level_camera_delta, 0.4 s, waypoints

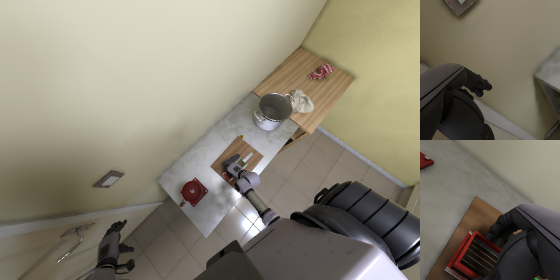R 141 970 135, 0 100 -2, -67 1 74, 52, tips 15 12 124, 23 80 125, 5 79 125, -12 43 55, -28 40 51. L -365 726 -171, 0 100 0, 53 0 -85, 96, tips 15 12 123, 26 -105 124, 5 -106 125, -16 -106 122, -40 -102 103. Base. Head -32 69. Camera 1005, 0 93 36, 100 0 0

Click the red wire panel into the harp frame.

R500502500500502500501t500499500i500501500m500501500r500500500l500499501 L500500500 B500500501
